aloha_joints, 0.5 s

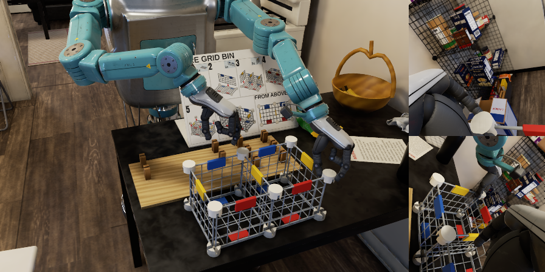R joints 88 15 -68 71 69 -63 4, 639 -4 199, 3 3 -100, 67 74 4, 33, tips 15 13 124, 15 80 125, 6 43 74. L joints 94 7 -94 25 56 -49 76, 797 216 144, 24 -15 -96, -78 -61 -10, 16, tips 15 -24 124, 16 -64 125, 7 -45 62. Torso joints 235. Camera 1319 -299 681, -79 29 -54, 34 94 0
[1.643, 0.125, -1.644, 0.430, 0.983, -0.859, 1.325, 0.16, 0.015, -0.024, 0.124, 0.016, -0.064, 0.125, 0.007, -0.045, 0.062, 1.539, 0.260, -1.192, 1.231, 1.201, -1.106, 0.070, 0.35, 0.015, 0.013, 0.124, 0.015, 0.080, 0.125, 0.006, 0.043, 0.074, 0.235]

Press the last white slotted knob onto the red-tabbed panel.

[1.658, 0.140, -1.644, 0.466, 0.978, -0.889, 1.330, 0.19, 0.015, -0.023, 0.124, 0.016, -0.065, 0.125, 0.007, -0.045, 0.062, 1.542, 0.431, -1.150, 1.479, 1.229, -1.191, 0.141, 0.41, 0.015, 0.010, 0.124, 0.015, 0.084, 0.125, 0.006, 0.044, 0.074, 0.235]
